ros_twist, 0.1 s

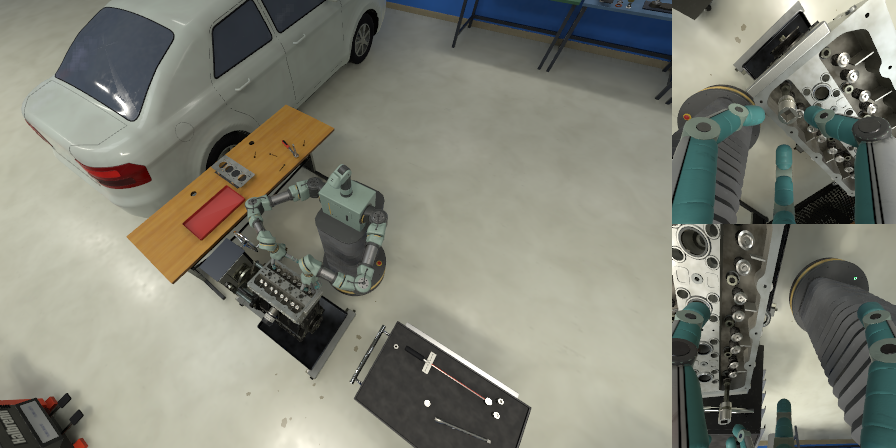R 463 -160 1024, -12 9 -99, -96 26 14, 142, tips 0 -82 147, 71 41 147, -71 41 147. L 513 67 1019, 18 0 -98, 97 -18 17, 44, tips 0 31 146, 26 -15 146, -26 -15 146. Base. Camera 750 552 2515, -37 -34 -87, -56 82 -9

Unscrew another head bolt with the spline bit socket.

right_twist: {linear: {x: 0.000, y: 0.000, z: 0.000}, angular: {x: 0.00, y: 0.00, z: 0.00}}
right_gripper: {position: 0.142}
right_thumb: {thumb_x: 0.000, thumb_y: 0.000, thumb_z: 0.000}
right_index: {index_x: 0.000, index_y: 0.000, index_z: 0.000}
right_middle: {middle_x: 0.000, middle_y: 0.000, middle_z: 0.000}
left_twist: {linear: {x: 0.006, y: -0.004, z: -0.062}, angular: {x: 0.00, y: 0.00, z: 0.00}}
left_gripper: {position: 0.045}
left_thumb: {thumb_x: 0.000, thumb_y: 0.000, thumb_z: 0.000}
left_index: {index_x: 0.000, index_y: 0.000, index_z: 0.000}
left_middle: {middle_x: 0.000, middle_y: 0.000, middle_z: 0.000}
cmd_vel: {linear: {x: 0.000, y: 0.000}, angular: {z: 0.00}}
